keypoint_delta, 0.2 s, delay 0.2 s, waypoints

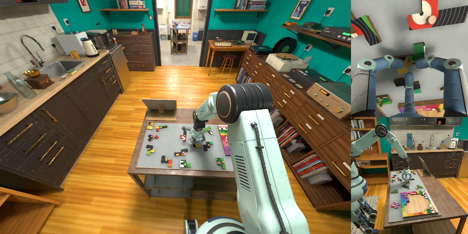R 140 720 457, 0 100 0, 69 0 72, 25, tips 0 -20 133, 18 11 132, -18 10 133. Base. Camera 1563, 0 72 70, 100 0 0

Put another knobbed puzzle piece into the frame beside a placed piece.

R501520502509500509491500490t500507500i494497500m507496500 B500500500
